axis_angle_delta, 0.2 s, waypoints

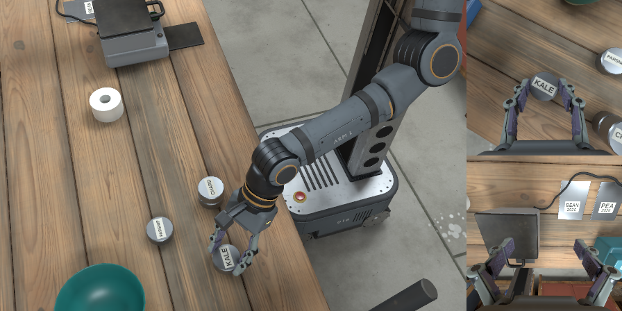R 641 -216 165, 0 0 -100, 0 -100 0, 106. L 538 518 32, 44 25 -86, 49 -87 0, 54. Camera 661 896 940, -18 -54 -82, -96 29 2

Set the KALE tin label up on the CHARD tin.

right position: 0.0 0.0 0.0; rotation: 0.59 -0.81 0.00 0.1
left position: -0.5 -1.3 4.0; rotation: -0.06 0.06 -1.00 1.0; gripper: 4.2
